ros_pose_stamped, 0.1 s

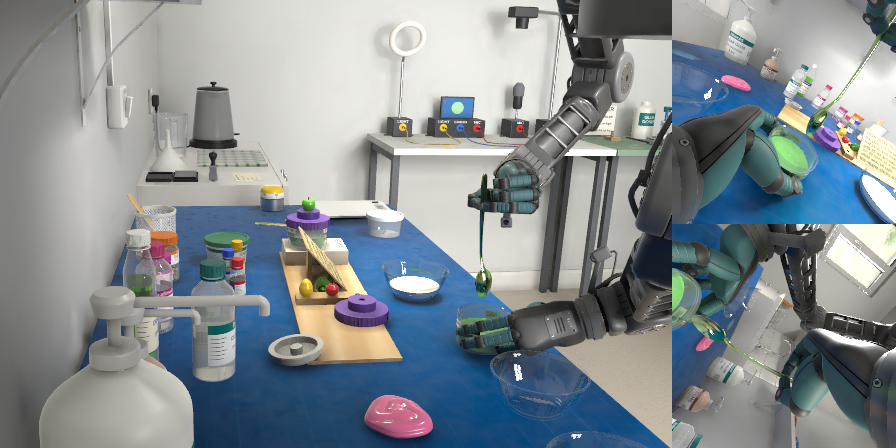R 238 -31 218, 92 39 -4, -38 92 7, 0, tips 18 40 106, 19 50 107, 7 45 63, -10 43 56. L 209 -31 25, 49 -74 -46, -84 -54 -2, 71, tips 15 -6 124, 24 -91 125, 6 -91 125, -10 -43 56. Base. Camera 584 889 433, -15 -96 -25, -99 14 3
right_pose: {position: {x: 0.2382, y: -0.0314, z: 0.2177}, orientation: {x: -0.117, y: 0.712, z: 0.162, w: 0.673}}
right_gripper: {position: 0.0000}
right_thumb: {thumb_x: 0.0180, thumb_y: 0.0395, thumb_z: 0.1058}
right_index: {index_x: 0.0194, index_y: 0.0499, index_z: 0.1070}
right_middle: {middle_x: 0.0065, middle_y: 0.0454, middle_z: 0.0629}
right_ring: {ring_x: -0.0100, ring_y: 0.0432, ring_z: 0.0561}
left_pose: {position: {x: 0.2087, y: -0.0314, z: 0.0250}, orientation: {x: 0.746, y: -0.413, z: 0.461, w: 0.243}}
left_gripper: {position: 0.0705}
left_thumb: {thumb_x: 0.0152, thumb_y: -0.0059, thumb_z: 0.1245}
left_index: {index_x: 0.0240, index_y: -0.0914, index_z: 0.1254}
left_middle: {middle_x: 0.0065, middle_y: -0.0915, middle_z: 0.1251}
left_ring: {ring_x: -0.0098, ring_y: -0.0432, ring_z: 0.0559}
base: {forward: 0.0000, left: 0.0000, turn_left: 0.000}

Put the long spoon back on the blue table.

right_pose: {position: {x: 0.2381, y: -0.0314, z: 0.2177}, orientation: {x: -0.117, y: 0.712, z: 0.162, w: 0.673}}
right_thumb: {thumb_x: 0.0216, thumb_y: 0.0553, thumb_z: 0.0964}
right_index: {index_x: 0.0225, index_y: 0.0368, index_z: 0.0983}
right_ring: {ring_x: -0.0099, ring_y: 0.0427, ring_z: 0.0562}
left_pose: {position: {x: 0.2086, y: -0.0315, z: 0.0250}, orientation: {x: 0.746, y: -0.414, z: 0.462, w: 0.243}}
left_gripper: {position: 0.0558}
left_thumb: {thumb_x: 0.0170, thumb_y: -0.0399, thumb_z: 0.1194}
left_index: {index_x: 0.0228, index_y: -0.0736, index_z: 0.1254}
left_middle: {middle_x: 0.0055, middle_y: -0.0758, middle_z: 0.1233}
left_ring: {ring_x: -0.0098, ring_y: -0.0433, ring_z: 0.0559}
base: {forward: -0.0001, left: 0.0000, turn_left: 0.000}
